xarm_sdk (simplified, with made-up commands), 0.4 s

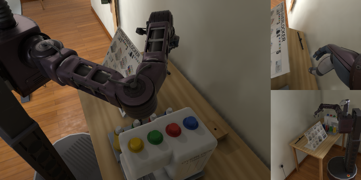R 420 -368 325, 1 -5 -100, 98 19 1, 33, tips 13 17 104, 20 62 105, 5 62 105, -8 34 55, -18 33 50. Base. Camera -158 -654 769, 55 42 -72, 59 -81 -2
arm.set_servo_cartesian([420.3, -368.4, 324.7, 179.7, 2.8, 100.7])
arm.set_gripper_position(343)
arm.move_thumb(12.5, 16.8, 104.3)
arm.move_index(19.9, 62.1, 105.5)
arm.move_middle(5.0, 61.7, 105.4)
arm.move_ring(-8.0, 34.0, 55.1)
arm.move_little(-17.7, 32.9, 50.1)
base.move(0.0, 0.0, 0.0)

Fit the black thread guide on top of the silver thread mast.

arm.set_servo_cartesian([422.5, -367.8, 324.1, 179.8, 2.8, 100.7])
arm.set_gripper_position(346)
arm.move_thumb(12.5, 16.5, 105.0)
arm.move_ring(-8.0, 34.0, 55.2)
arm.move_little(-17.3, 32.9, 49.6)
base.move(72.9, -37.6, 8.3)
